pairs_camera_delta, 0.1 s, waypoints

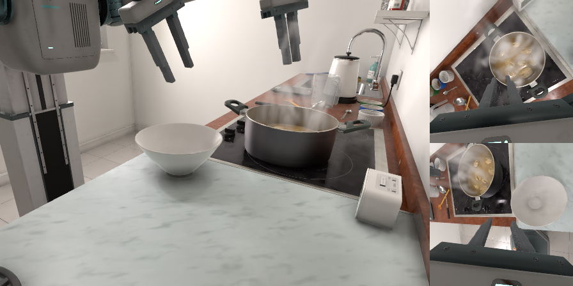R -85 -172 658, 29 72 63, -61 65 -46, 55. L 213 -235 781, 23 91 34, -82 37 -44, 25. Camera 311, 4 -92 -38

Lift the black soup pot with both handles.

R: position x=+18 y=+15 z=+48 rotation rx=+10.5 ry=+9.8 rz=-5.1 | L: position x=+43 y=+33 z=-27 rotation rx=+0.0 ry=+16.3 rz=-2.6
